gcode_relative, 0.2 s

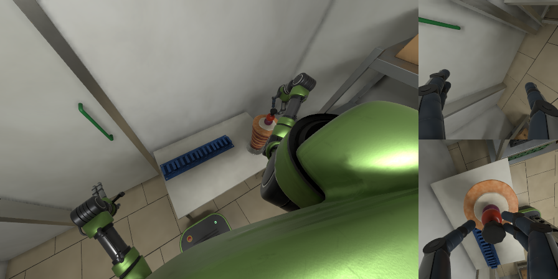R 468 -724 451, 0 1 -100, -98 19 0, 45, tips 0 -31 145, 12 31 147, -12 33 147. L 477 333 333, 74 22 -63, -61 -17 -77, 126, tips 0 75 145, 12 -74 147, -12 -74 147. Base. Head -29 56. Camera 94 -39 1071, 50 -27 -83, -48 -88 0

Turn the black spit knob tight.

T1 G91 G1 X1.6 Y24.5 Z0.3 A0.1 B-0.1 C1.0 S45.0
T1 M100 (thumb) 0.0 -1.0 0.5
T2 G91 G1 X0.1 Y0.5 Z-0.2
M100 (base) -0.2 -0.1 -0.1
